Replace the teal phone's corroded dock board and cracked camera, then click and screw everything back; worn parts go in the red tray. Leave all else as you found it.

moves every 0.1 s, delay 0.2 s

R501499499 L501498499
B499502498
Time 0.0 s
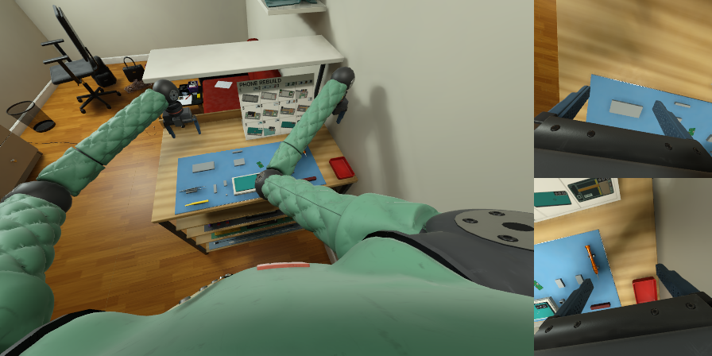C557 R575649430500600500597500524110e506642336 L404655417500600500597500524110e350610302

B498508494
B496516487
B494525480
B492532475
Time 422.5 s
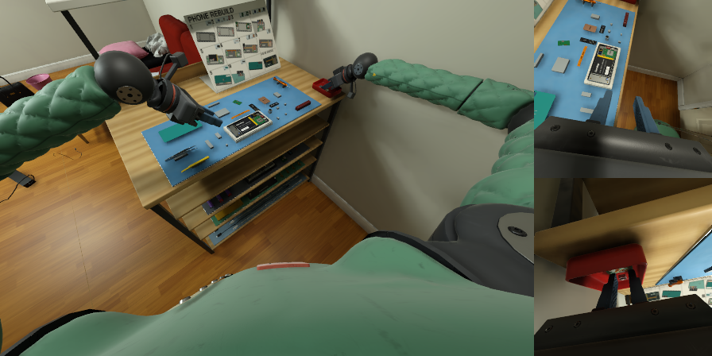C557 R572625470456571555422500438020e665570335 L464587361552574542562500422038e325581287

R485478495499493497500
R475487493498488495500
R463494490497482493500
R453498487496477491500e473502530
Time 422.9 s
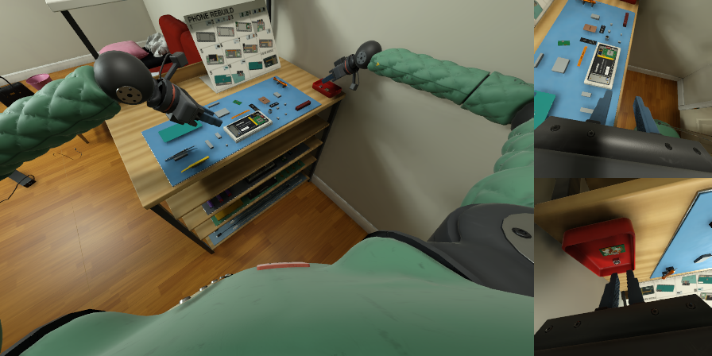C557 R569616470455572552425501434014e664568336 L464587361552574542562500422038e325581287

R448499486495475490500e466501536
R447497485495473489500
R448498485495473489500
R448497485496473489500
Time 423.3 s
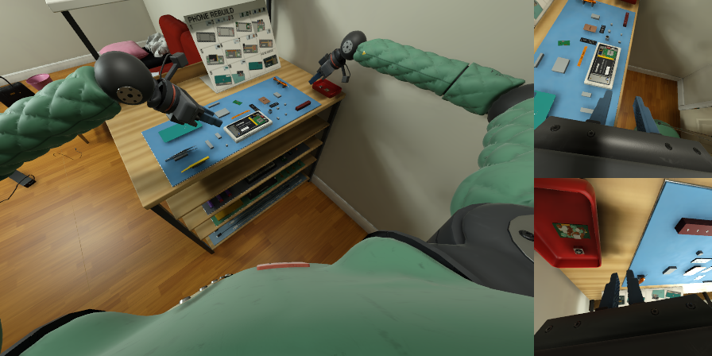C557 R550616465450580533450505414014e655568346 L464587361552574542562500422038e325581287

R448498485497474489500
R449497485497474489500
R450498485499474490500e450496533
R451498485501475490500e451493530
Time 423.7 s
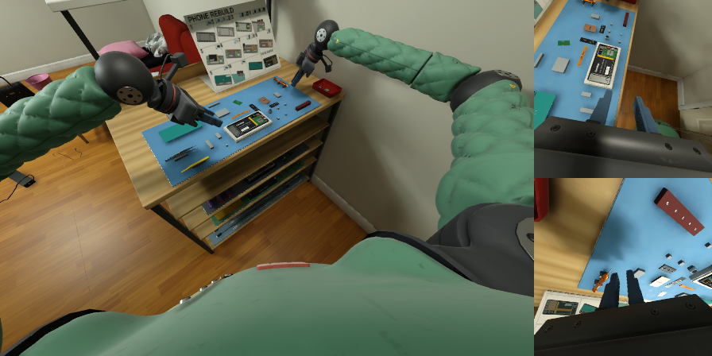C557 R528615459456589509489504401014e638568361 L464587361552574542562500422038e326581287

R451498485503475490500
R451498485505475490500
R450498485506475490500
R451498486506475491500 L500499499
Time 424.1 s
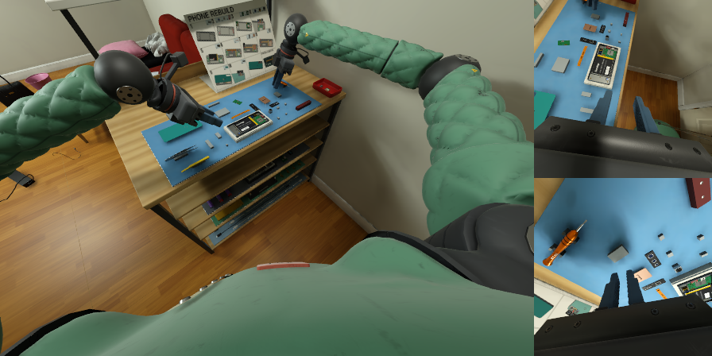C557 R507615453470595495528504404014e620564373 L464587361552574542562500422038e326581287

R452499486505475491500
R452498487505475491500
R455498488505477491500
R462498490505480492500
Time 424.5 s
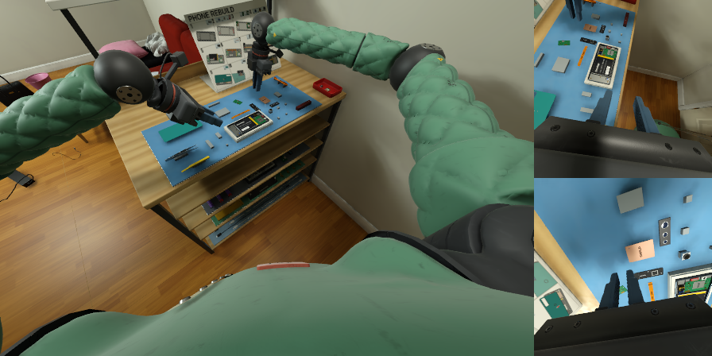C557 R486615447486599495562505422014e601561381 L464587361552574542562500422038e326581287

R471499492504485495500
R481503494503490497500
R490508496502494498500
R497511498
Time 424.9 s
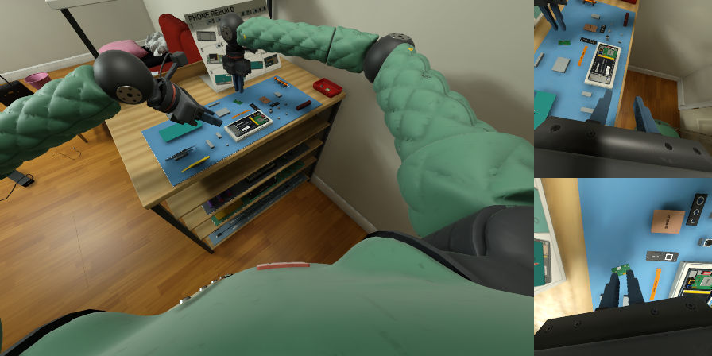C557 R469615443498600499583501444014e584558385 L464587360553574542562500422038e327581287

R500509499
R501505499
R501501499
hold
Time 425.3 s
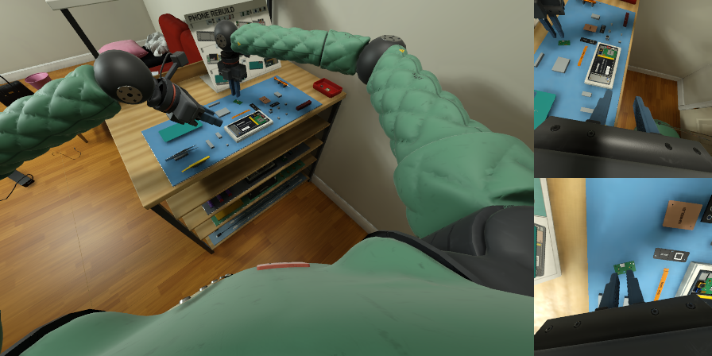C557 R466619442500600500586500449014e580559386 L465587361553574542562500422038e327581287

hold
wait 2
R502499499
R503499500
hold
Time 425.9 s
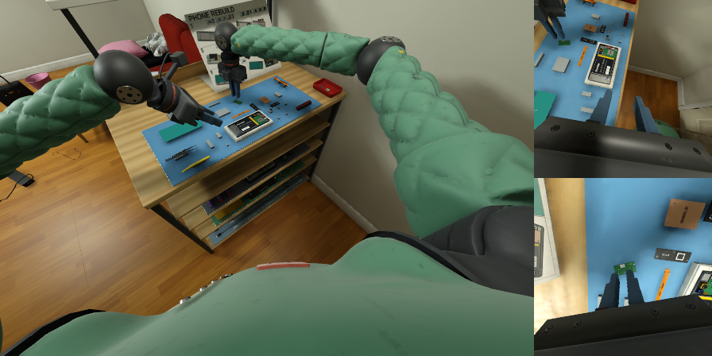C557 R466620442500600500586500448014e580560386 L464587361553574542562500422038e327581287

hold
hold
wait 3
R501502499
R501506499
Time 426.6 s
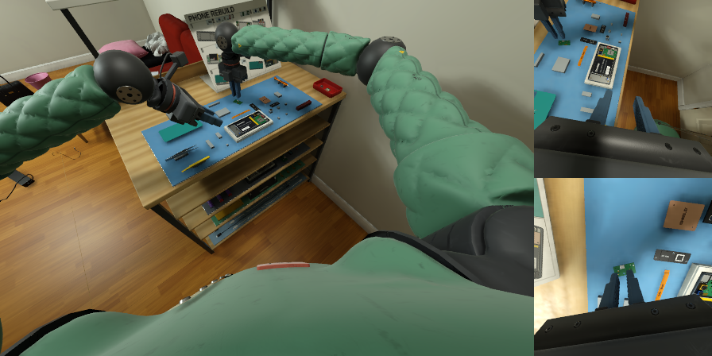C557 R467620442500600500586500448014e580560386 L464587361553574542562500422038e327581287

R501510499
R501509499
R501507499
R501503499
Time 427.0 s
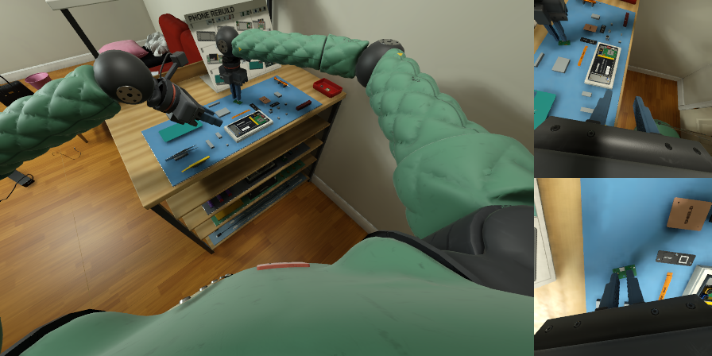C557 R466624442500600500586500448014e580561386 L464587361553574542562500422038e327581287

hold
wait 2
R501500499
R501501499
R501502500
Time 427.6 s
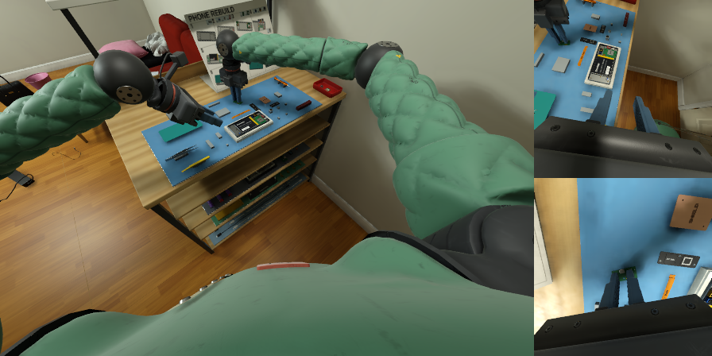C557 R466625442500600500586500448014e580562386 L464587360553574542562500422038e327581287

R501501500
R501501499
hold
hold
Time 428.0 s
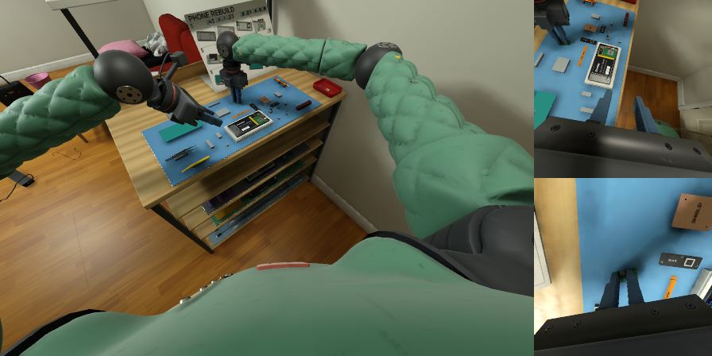C557 R466627442500600500586500448014e580563385 L464587361553574542562500422038e327581287

R501500499500500500497
hold
hold
R501500499500500500497
hold
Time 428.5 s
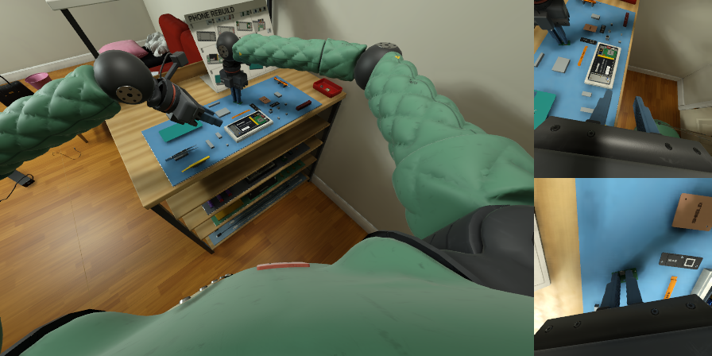C557 R466627442500600500586500448011e580563386 L464587361553574542562500422038e327581287

hold
hold
R501500499500500500497
R501500499500500500507
hold
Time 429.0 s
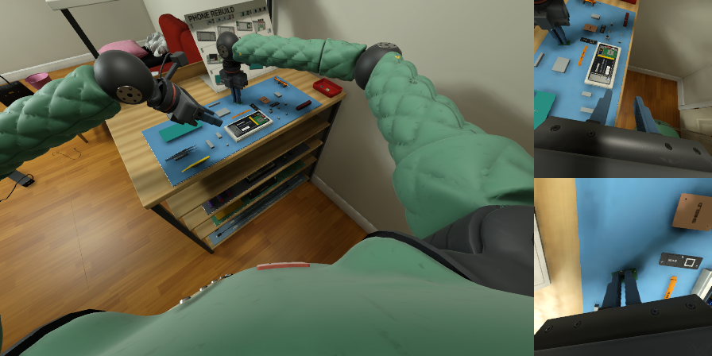C557 R466627442500600500586500448008e580563386 L464587361553574542562500422038e327581287

hold
hold
hold
R502493499e494498501
R502486499e495495501
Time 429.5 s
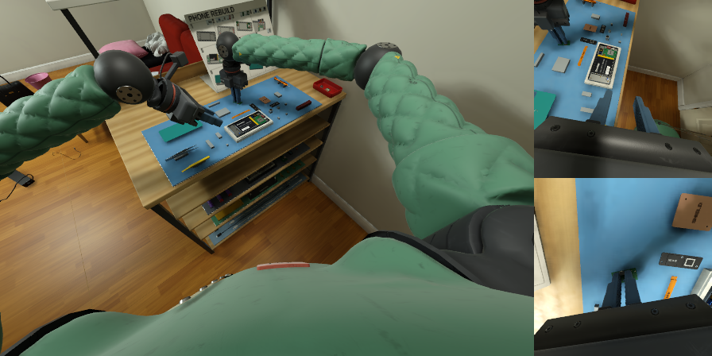C557 R466627442500600500586500448008e580563386 L464587361553574542562500422038e327581287

R501479499e495493501
R501477497500502500500
R501480495500508500500
R501488492499513500500
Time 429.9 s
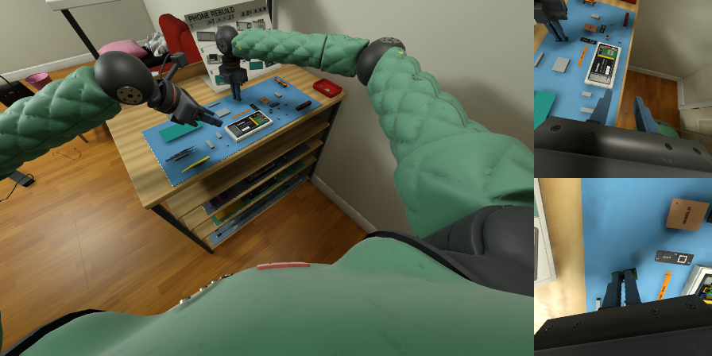C557 R467621442500600500586500448008e580560386 L464587360553574542562500422038e327581287

R501494489499520500500
R502497486500525500500
R502499484501528500500
R502499484500529500500
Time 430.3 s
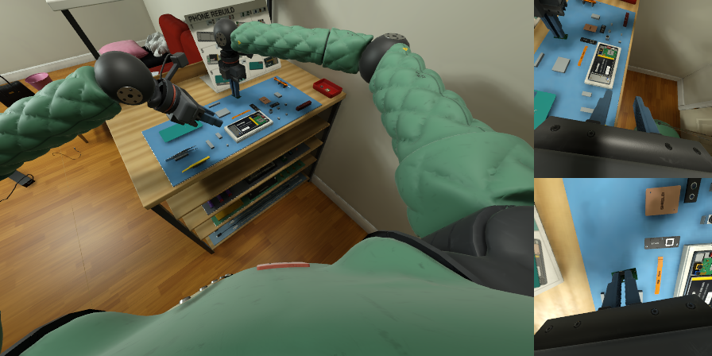C557 R467617438500600500571499429008e582558386 L464587361553574542562500422038e327581287

R502499483500529501500
R502499484500528501500
R502499484500529500500
R502498484500529500500
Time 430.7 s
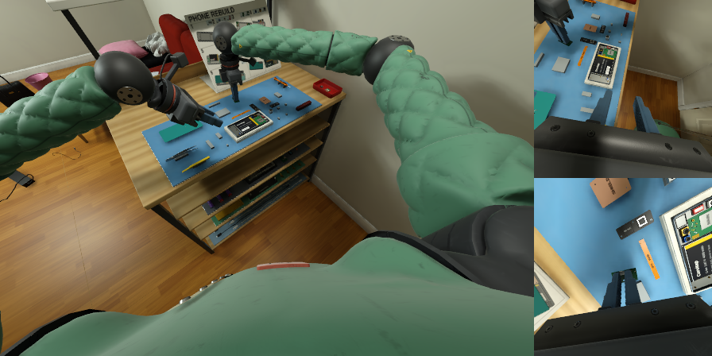C557 R467617432500600500535500406008e585559385 L464587361553574542562500422038e327581287

R502498484500529500500
R502498484500529500500
R502498484500529500500e500501500
R502499484500529500500e500501500
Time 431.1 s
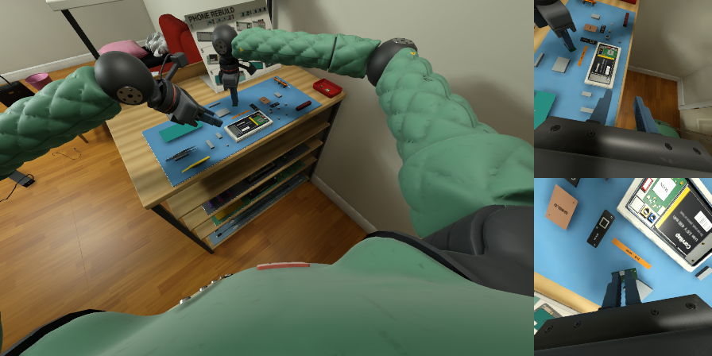C557 R467617425500600500492500400008e587560384 L464587361553574542562500422038e327581287

R502498483500529500500e499504500
R502499483499529500500
R502499484500529500500
R502499484500529500500
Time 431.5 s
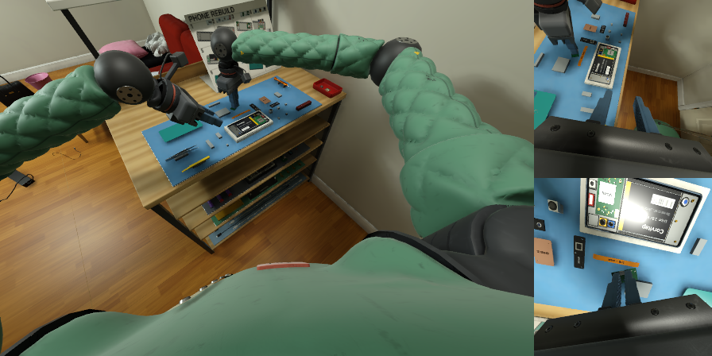C557 R468617418500600500451501413008e589560384 L464587361553574542562500422038e327581287

R502498484500529500500
R502498484500529500500
R502499484500529500500
R502499484500528500500
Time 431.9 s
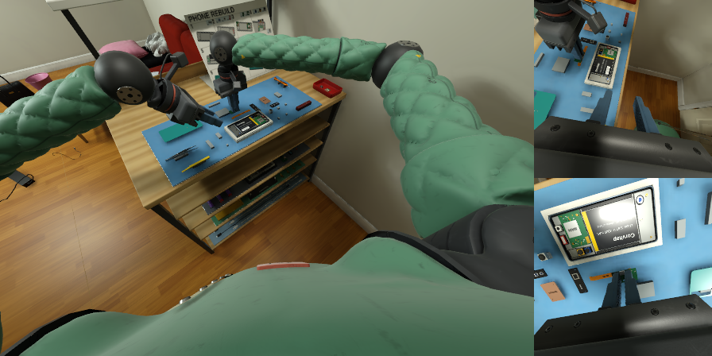C557 R468617412501600500418501443008e591561384 L464587361553574542562500422038e327581287

R502499484500529500500
R502499484500530500500
R502499484500528500500
R502498484500528500500e499502500
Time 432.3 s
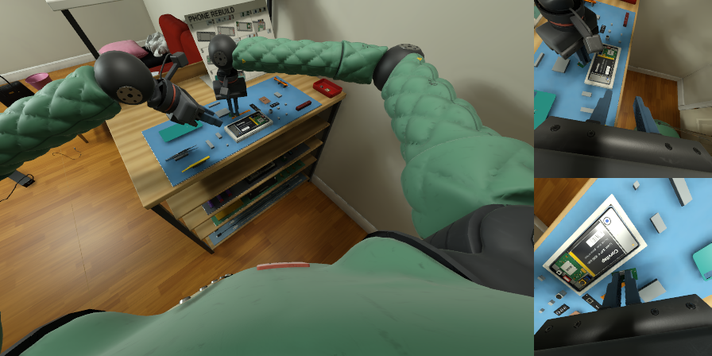C557 R469617405501600500401501483008e593563383 L464587361553574542562500422038e327581287

R502498483500529500500
R501498483500529500500
R501499484500528501500
R502499484500529501500
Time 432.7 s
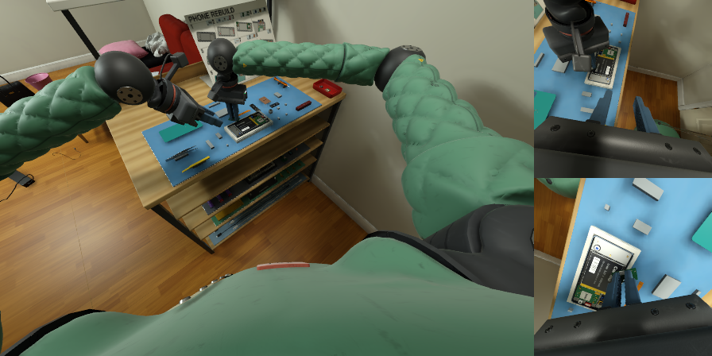C557 R469617398501600500403501526008e594563383 L464587361553574542562500422038e327581287

R502499485500528500500
R502499486500525500500
R502499488500520500500
R502500491500515500500
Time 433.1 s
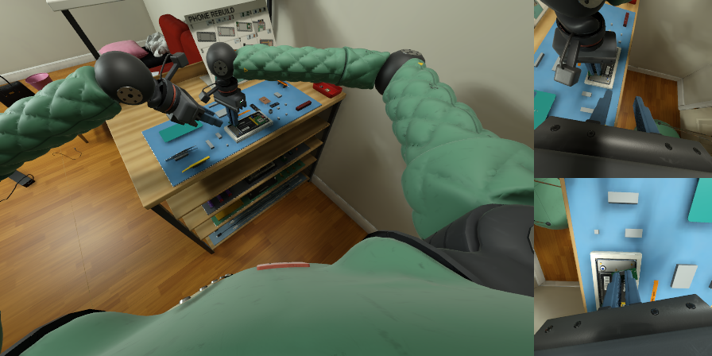C557 R469617392500600500423500563008e595566382 L464587361553574542562500422038e326581287

R501503495499510500500
R501507497499506500500
R501508498
R501505498
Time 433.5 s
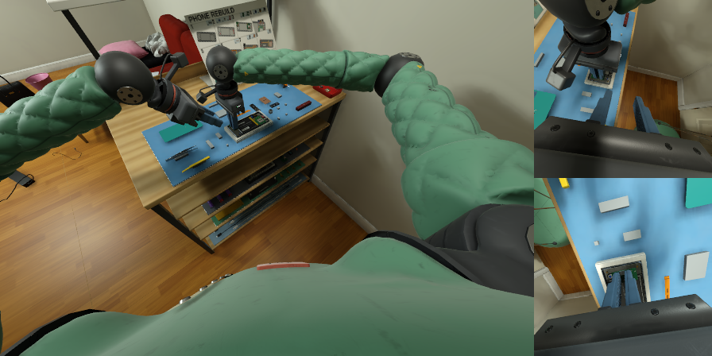C557 R470619389500600500437501578008e595567382 L464587361553574542562500422038e327581287

R501502499
R501500499501500500500
hold
hold
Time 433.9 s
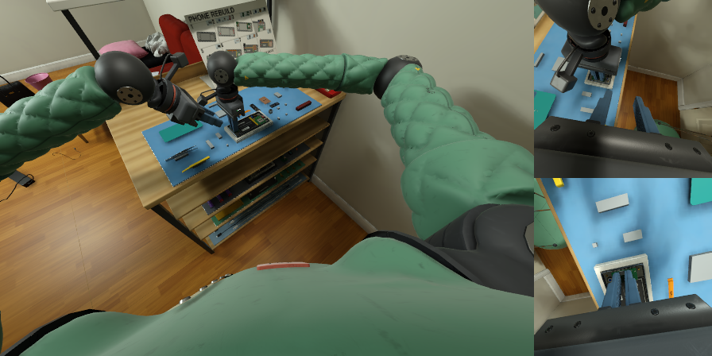C557 R470621389500600500438501578008e595569382 L464587361553574542562500422038e327581287

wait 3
R501500499
R501502499
R501503499
R501502500
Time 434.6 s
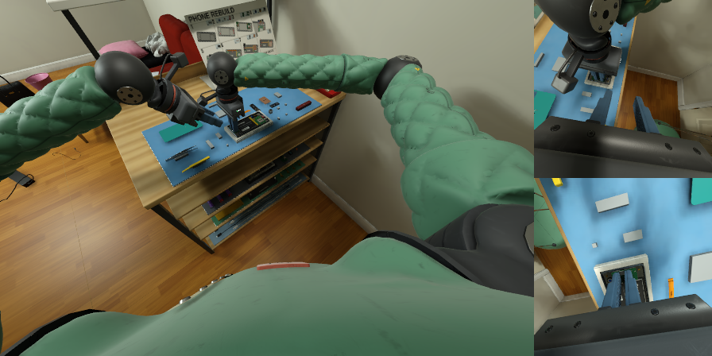C557 R470622389501600500438500578008e595569382 L464587361553574542562500422038e327581287

hold
R501501499
hold
hold
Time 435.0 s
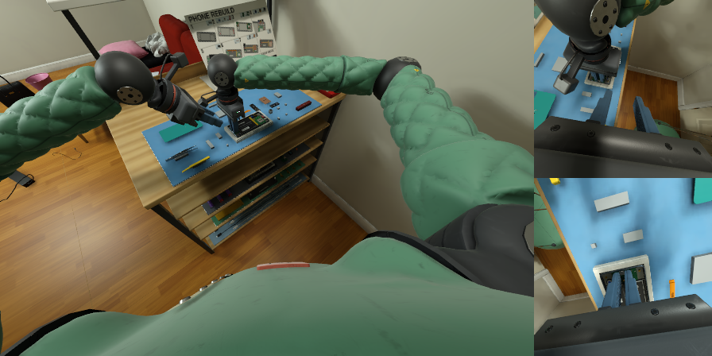C557 R470623389501600500438500578008e595570382 L464587361553574542562500422038e326581287

R501501499
R501503499
R501504499
R501505499
hold
R501505499
hold
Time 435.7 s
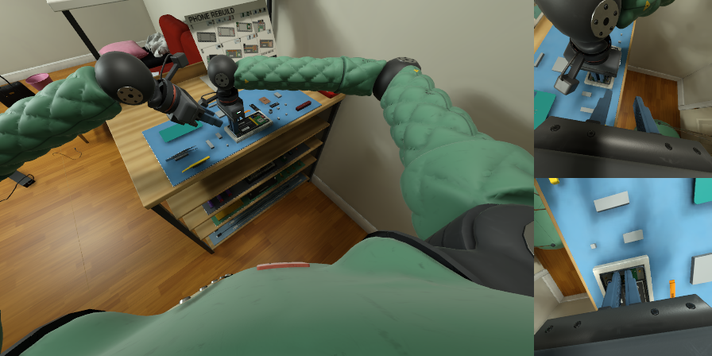C557 R469623389500600501438500578008e595570382 L464587361553574542562500422038e326581287

hold
R501504499
R501502499
R501500499
R501499499
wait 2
R501499499500500500510
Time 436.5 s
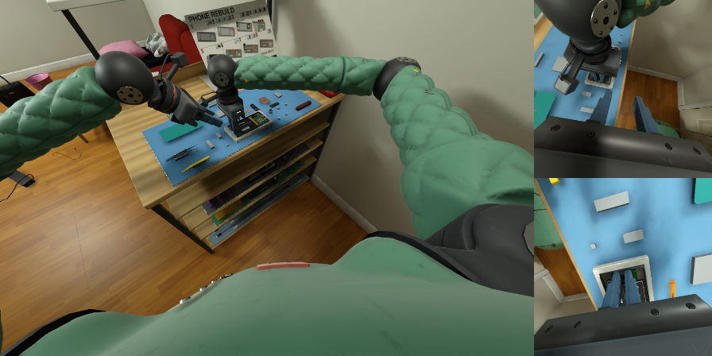C557 R470623389501600500438500578008e595570382 L464587361553574542562500422038e327581287

R501499499500500500506
hold
hold
hold
